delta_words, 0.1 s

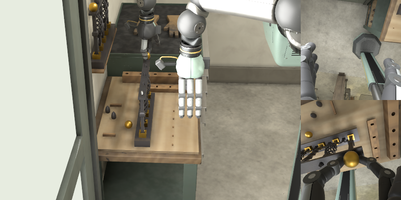R -21 919 1857, 0 100 0, 27 0 96, 22, tips 0 -20 144, 23 96 135, 0 20 146, -23 96 135. L 106 756 1238, 0 100 0, 3 0 100, 126, tips 0 76 145, 23 -74 147, 0 -74 147, -23 -74 147. Base. Camera 2025, 0 52 85, 100 1 0

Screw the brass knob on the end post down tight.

R up 1 cw 29 close 15t500530485i500493504m500457474r500494505 L right 0 B500500500
